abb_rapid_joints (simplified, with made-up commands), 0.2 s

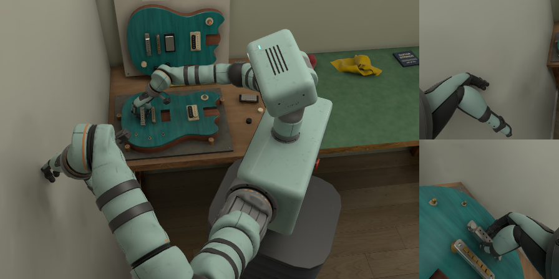R joints 45 43 -43 63 -122 54 146, 587 -265 55, 0 0 -100, 83 56 0, 14, tips 13 29 104, 16 55 105, 4 55 105. L joints 17 123 21 109 144 -94 61, 349 345 543, 0 0 -100, -100 0 0, 81, tips 13 10 103, 18 -89 104, 4 -90 105. Torso joints 396. Base. Camera -67 665 1223, 24 -60 -76, -92 -39 2
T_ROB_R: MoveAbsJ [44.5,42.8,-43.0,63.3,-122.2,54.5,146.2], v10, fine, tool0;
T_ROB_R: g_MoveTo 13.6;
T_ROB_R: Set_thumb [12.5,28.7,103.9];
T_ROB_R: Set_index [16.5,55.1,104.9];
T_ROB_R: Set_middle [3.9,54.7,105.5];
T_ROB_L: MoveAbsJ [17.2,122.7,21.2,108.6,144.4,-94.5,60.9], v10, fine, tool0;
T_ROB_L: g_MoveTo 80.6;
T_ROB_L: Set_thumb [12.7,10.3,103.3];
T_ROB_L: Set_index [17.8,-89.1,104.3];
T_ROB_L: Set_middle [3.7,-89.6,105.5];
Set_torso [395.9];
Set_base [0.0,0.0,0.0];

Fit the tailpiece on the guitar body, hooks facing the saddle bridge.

T_ROB_R: MoveAbsJ [44.4,43.4,-43.0,64.4,-122.7,54.7,147.1], v30, fine, tool0;
T_ROB_R: g_MoveTo 15.4;
T_ROB_R: Set_thumb [12.5,26.7,103.9];
T_ROB_R: Set_index [16.0,55.4,104.7];
T_ROB_R: Set_middle [4.0,55.2,105.3];
T_ROB_L: MoveAbsJ [17.4,122.7,21.2,108.6,144.5,-94.6,61.1], v10, fine, tool0;
T_ROB_L: Set_middle [3.4,-89.6,105.2];
Set_base [0.1,0.0,0.0];
